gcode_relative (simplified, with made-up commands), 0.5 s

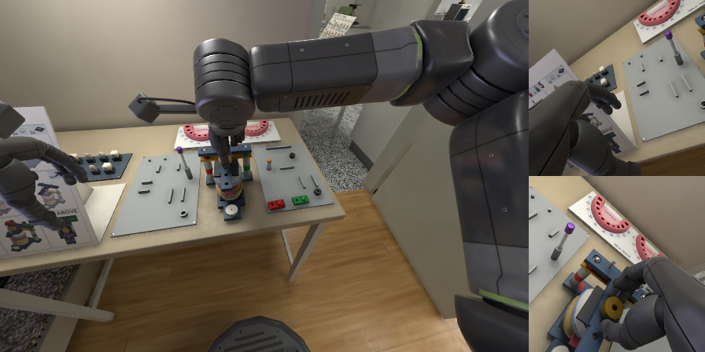R 500 2 971, 0 -1 -100, 100 5 -1, 30, tips 15 25 124, 24 69 126, 6 69 125, -10 41 59, -22 40 54. L 394 248 1012, 1 0 -100, -99 -17 -1, 74, tips 15 -2 124, 24 -91 126, 7 -92 125, -10 -40 66, -21 -39 59. Base. Camera 172 -16 1247, 67 -16 -72, -20 -98 4

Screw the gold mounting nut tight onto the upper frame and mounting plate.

T1 G91 G1 X0.6 Y-1.0 Z0.3 A-0.1 B-0.2 C52.2 S29.8
T1 M100 (middle) 1.0 0.4 0.1
T1 M100 (ring) 0.1 0.2 1.7
T1 M100 (little) -1.0 0.9 -0.1
T2 G91 G1 X0.0 Y0.0 Z0.0 A0.0 B0.0 C0.0 S74.7
